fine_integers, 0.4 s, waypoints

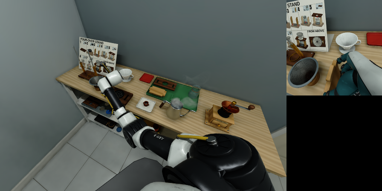R 719 -197 127, 55 43 -71, 49 -86 -14, 53, tips 13 2 125, 16 96 126, 7 45 62, -10 43 56, -22 42 51. Base. Head -35 44. Camera 83 -49 630, 55 -41 -73, -57 -82 3
71880,-19744,12749,-25795,-6045,-9826,5303,1344,236,12514,1601,9608,12604,666,4471,6245,-1042,4323,5599,-2196,4218,5113,0,0,0,-6059,7705

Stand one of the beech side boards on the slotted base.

71878,-19770,12827,-25801,-6080,-9820,5912,1346,-275,12508,1663,10109,12487,664,4473,6236,-1076,4257,5639,-2152,4223,5129,4,-4,2,-6037,7711
